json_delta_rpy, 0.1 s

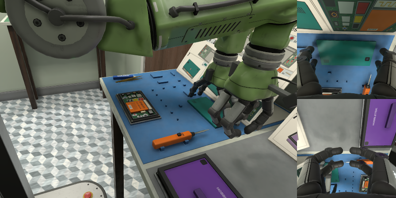R 457 -264 84, 0 0 -100, -100 -1 0, 14, tips 19 -15 131, 18 15 131, -18 14 130, -18 -15 130. L 541 -102 15, 0 0 -100, 0 -100 0, 126, tips 18 88 138, 18 -86 139, -18 -86 139, -18 87 139. Base. Camera 147 -485 350, 36 77 -53, 92 -39 6

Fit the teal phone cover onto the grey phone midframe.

{"left": {"position": {"x": -0.5, "y": -0.6, "z": -2.9}}}
